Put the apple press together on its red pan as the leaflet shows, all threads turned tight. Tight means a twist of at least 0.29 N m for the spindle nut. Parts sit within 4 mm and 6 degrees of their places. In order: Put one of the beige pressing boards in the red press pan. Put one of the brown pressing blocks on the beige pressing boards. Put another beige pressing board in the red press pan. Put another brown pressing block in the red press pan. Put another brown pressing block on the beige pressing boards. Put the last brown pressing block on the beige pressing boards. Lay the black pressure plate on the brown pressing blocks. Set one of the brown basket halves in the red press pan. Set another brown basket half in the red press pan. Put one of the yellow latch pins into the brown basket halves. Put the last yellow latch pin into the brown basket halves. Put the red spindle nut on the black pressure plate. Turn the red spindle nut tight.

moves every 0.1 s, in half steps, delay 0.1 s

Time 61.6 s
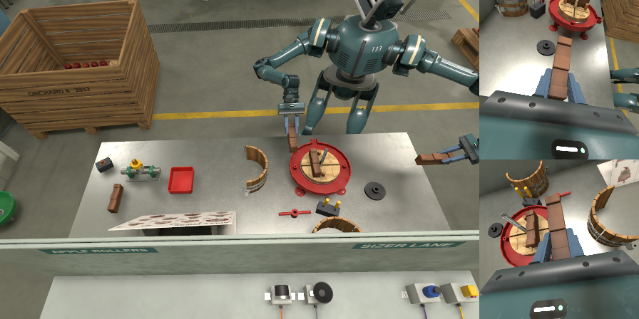C557 R546724427500563423400500500030e520722530 L694739396418557499499500600030e755708471

R569446475
R582470470
R591488466497500501500
R597496465
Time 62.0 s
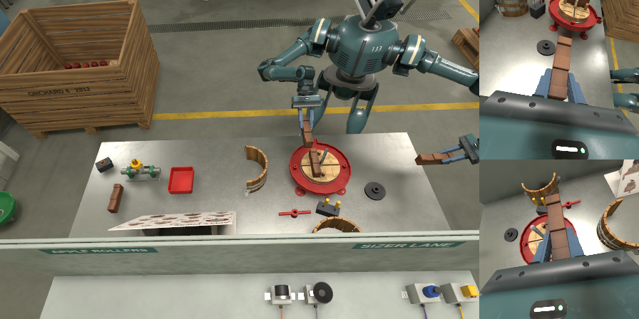C557 R562715421500563423400500500030e528718516 L694739396418557499499500600030e755708471

R597500465
R594506466
R586520470
R565546478
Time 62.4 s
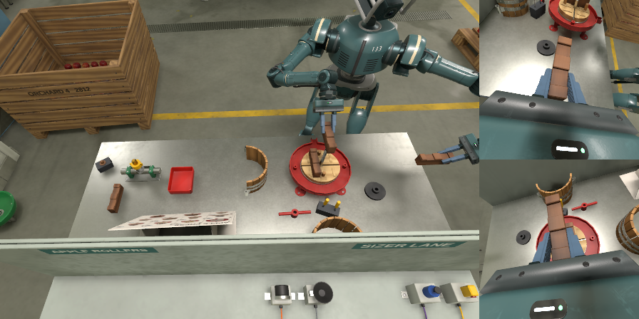C557 R583716414500563422400500500030e540718504 L694739396418557499499500600030e755708471

R540572486
R518586495500500500500
R506588499
R500576500
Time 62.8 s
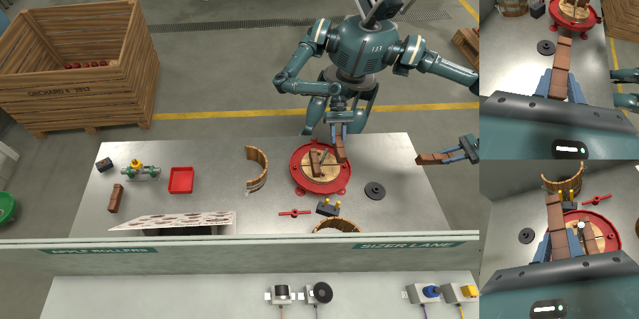C557 R591731411500563422400500500030e542727504 L694739396418557499499500600030e755708471

R499562502
R499542502
R499524502
R500510500
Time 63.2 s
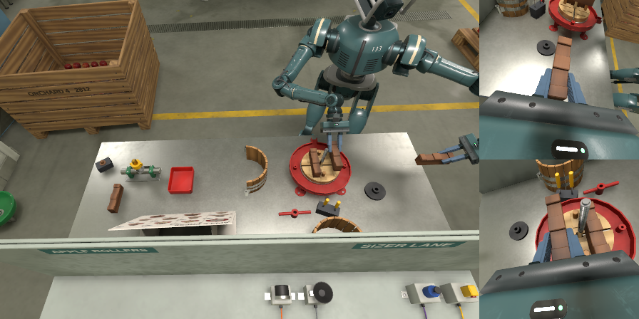C557 R590743411500563422400500500030e542732507 L694739396418557499499500600030e755708471

hold
R500500500
hold
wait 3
R493512500497500501500
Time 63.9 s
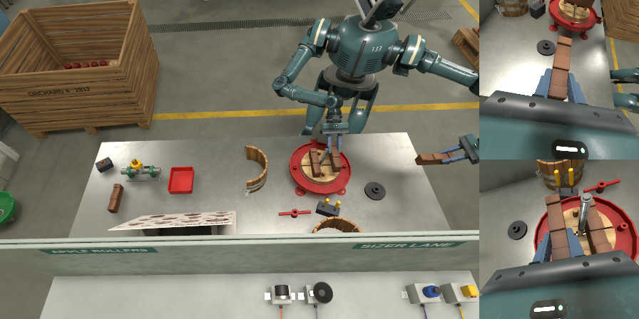C557 R590745411500563422400500500030e542732507 L694739396418557499499500600030e755708471

R484526499
R481532500496500499500
R483530501496500499500
R487522501
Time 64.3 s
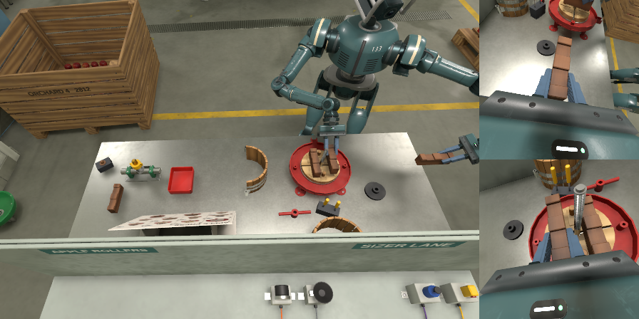C557 R587750411500561421400500500030e540736511 L694739396418557499499500600030e755708471

R493512500497500501500
hold
R500502500
R500500500
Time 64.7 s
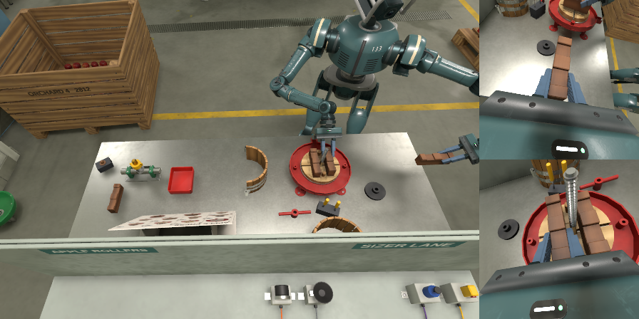C557 R586753411500560420400499500030e540737512 L694739396418557499499500600030e755708471

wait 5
R500500500501498498500
R500506500
R498510499
R500510500502500501500
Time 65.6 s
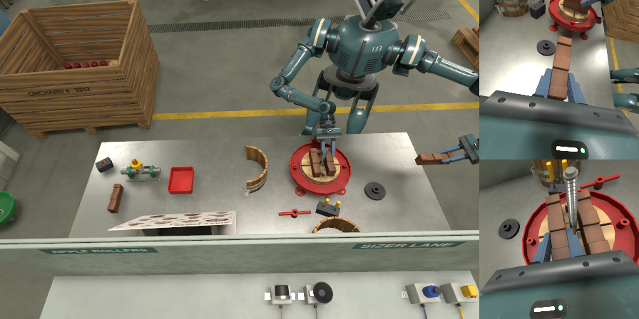C557 R586753411501560420400500499030e540737512 L694739396418557499499500600030e755708471

R500504500504500501500e499492494
R500502500506500499500e499490494
R500502500e501494496
hold
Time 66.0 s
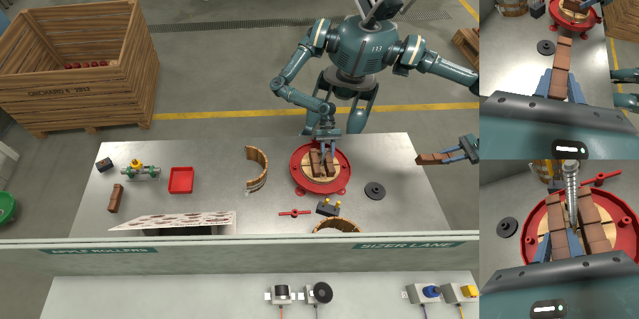C557 R586755411501563422400500499030e540736511 L694739396418557499499500600030e755708471

hold
R500502500500500500500
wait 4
R500502500500500500510
R500502500500500500508
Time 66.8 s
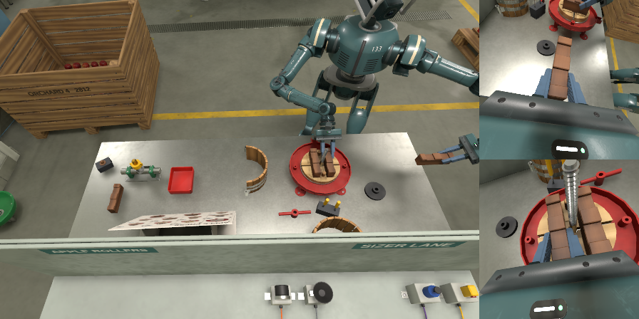C557 R586755411501563422400500499033e540735511 L694739396418557499499500600030e755708471

hold
hold
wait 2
R501476510
R500454519
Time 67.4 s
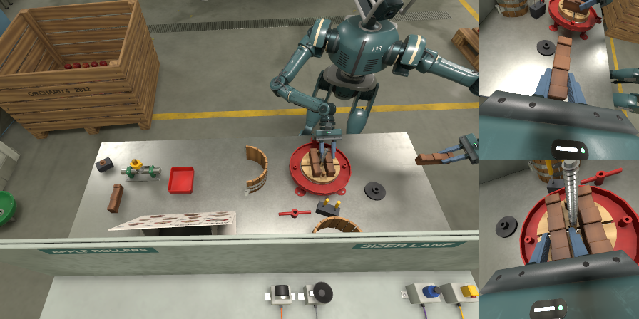C557 R586755411501563422400500499038e539735511 L694739396418557499499500600030e755708471

R496446524
R491454528500500500514
R484466532
R474480536
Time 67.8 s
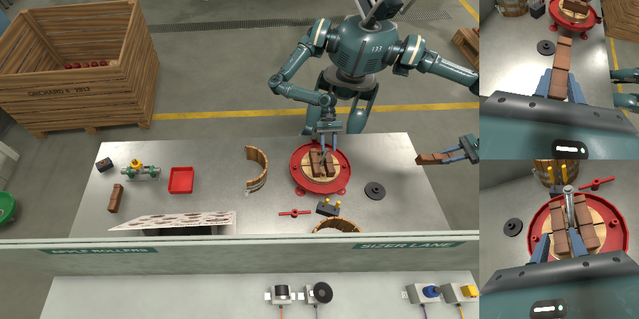C557 R585744417501563422400500499045e535731513 L694739396418557499499500600030e755708471

R467490540
R463498545
R454500556497500501500
R447500563
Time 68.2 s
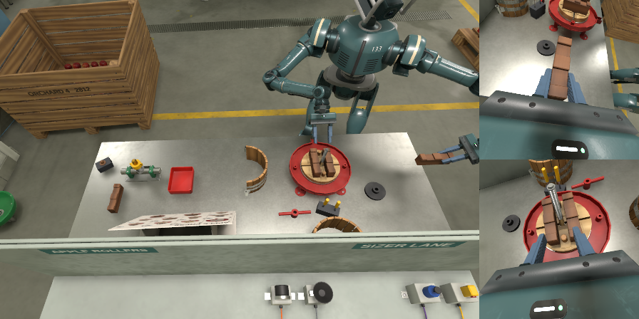C557 R577742426501563422400500499052e527732523 L694739396418557499499500600030e755708471

R455502559
R468500541
R482500520
R494500506
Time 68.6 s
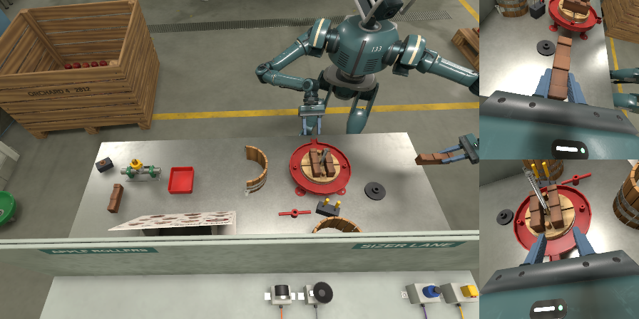C557 R569742437501562421400500499052e521731534 L694739396418557499499500600030e755708471

R499500502500500500500
R500500500
hold
B500499501
B501496503
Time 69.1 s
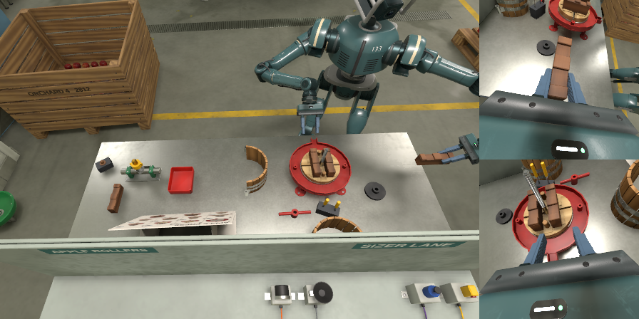C557 R568742437501562421400500499052e521731534 L694739396418557499499500600030e755708471

B502494505
B503491508
B503489510
B504486512
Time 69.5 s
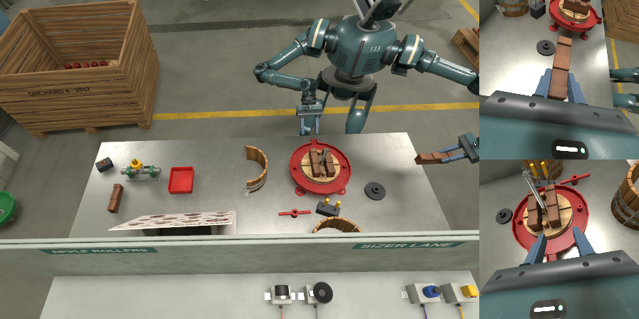C557 R567742436502562421400500497052e518731532 L694740397418557497497500600030e753708474

B505484514
B505482516
B506480517
B507478519
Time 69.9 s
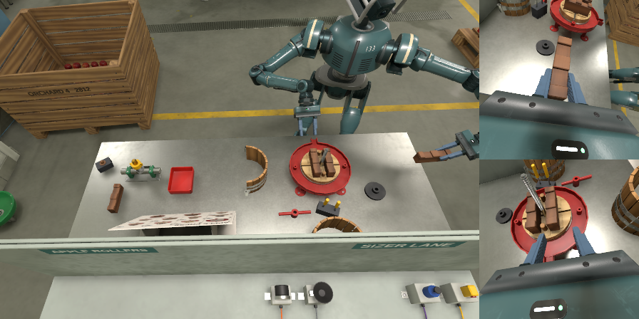C557 R565742434506562421400500493052e511731527 L693740401418557494492500600030e748708480

B507476522
B508474524
B509472525
B509470526
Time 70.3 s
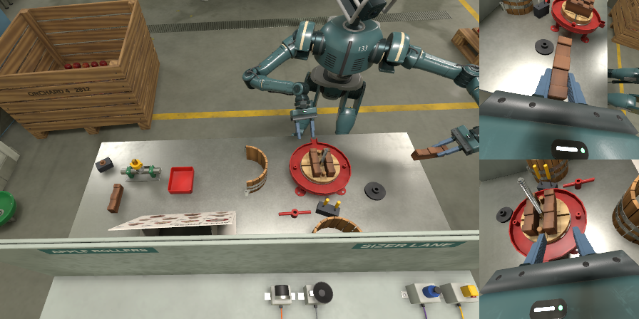C557 R562742430511562422401500486052e501731519 L692739406419557488486500599030e742708488

B509468528
B510467529
B511466530
B511465531
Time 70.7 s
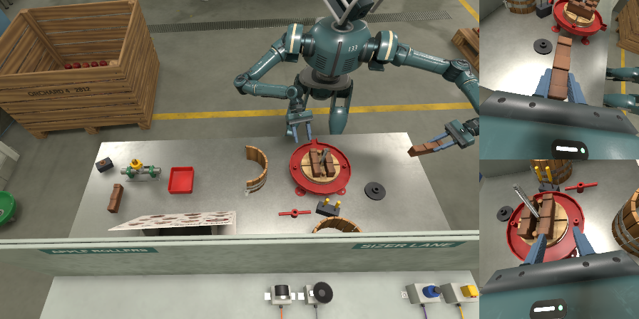C557 R558742425517562423403500478052e489731508 L690739412420557481477500597030e732708499

B512464532
B512463533
B512462534
B512461535
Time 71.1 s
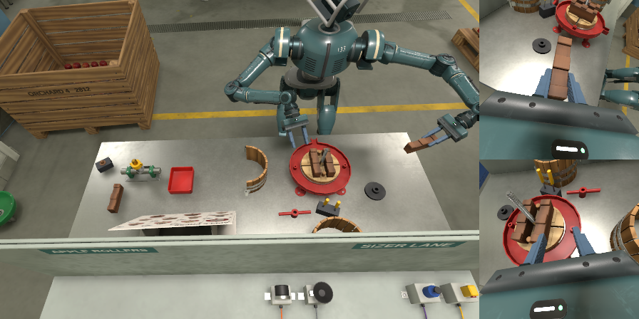C557 R554742418525562425405500468052e478731494 L687739418423557474468500595030e720708509

B512461535
B513461535
B513460535
B513460535
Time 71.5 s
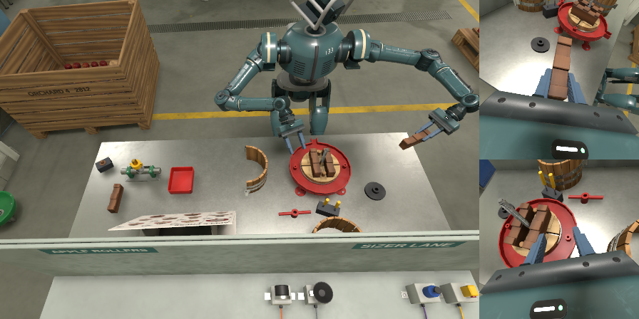C557 R551742411533562428409500458052e467731478 L683739425426557465458500591030e706708519

B512460535
B512461535
B512462535
B512462534
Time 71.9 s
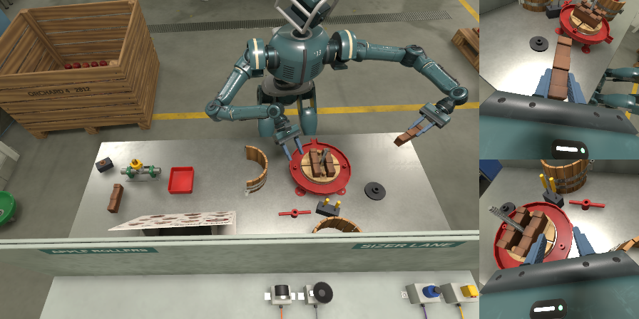C557 R548742403540562432414500449052e457731461 L678739432430557458448500586030e691708527

B512463533
B512464532
B511465531
B510465530
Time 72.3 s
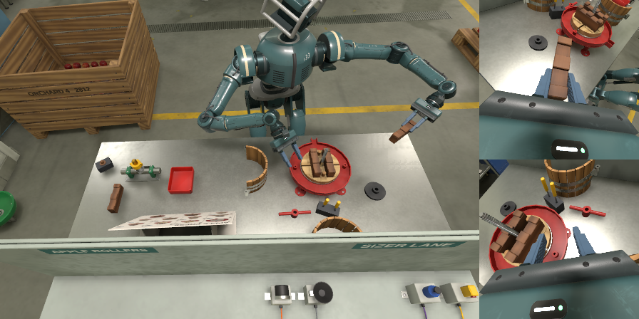C557 R547742396547562437420500440052e451731444 L673739437435557451440500580030e676708533

B510467529
B510469528
B509470527
B508472525
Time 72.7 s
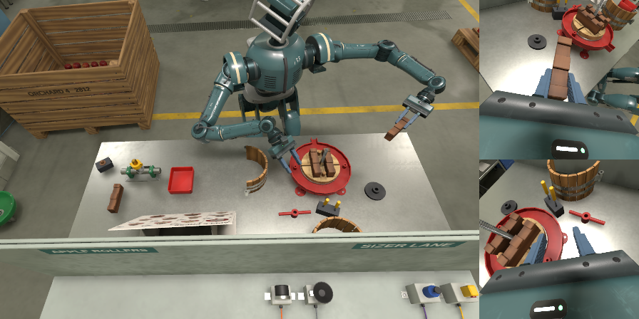C557 R546742389552562441425500433052e446731429 L668740441439557445433500574030e663708538

B508474523
B508476521
B507478520
B506480518
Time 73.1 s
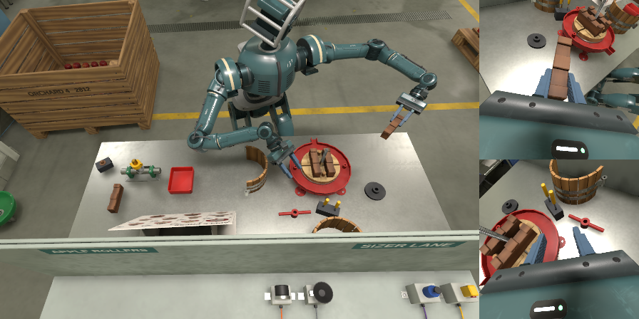C557 R546742384556562445430500428052e443731418 L664740444443557441428500569030e653708540

B505482516
B504484514
B504487511
B503489509
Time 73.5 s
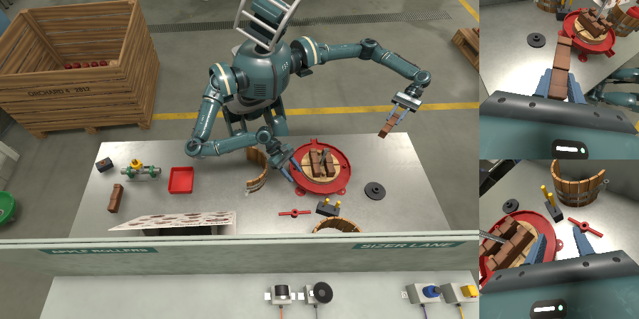C557 R546742380559562448434500425052e442731410 L661739446446557439425500566030e646708541

B503491508
B502494506
B501497503
hold
